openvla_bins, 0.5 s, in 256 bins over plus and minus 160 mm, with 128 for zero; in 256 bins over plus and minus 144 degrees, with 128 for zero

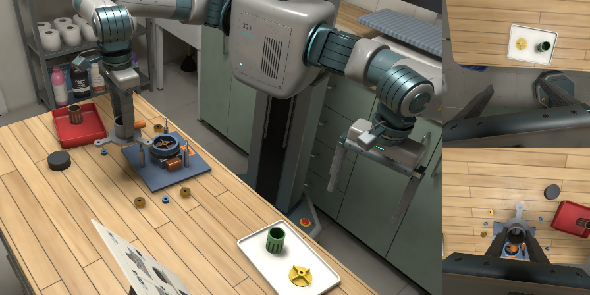R -237 -54 1051, -5 78 63, -55 -54 63, 48. L 291 109 876, -6 78 62, -78 -42 47, 128. Camera 777, 5 -79 -62

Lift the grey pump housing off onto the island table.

90 193 151 128 128 128 76 128 128 128 128 128 128 255
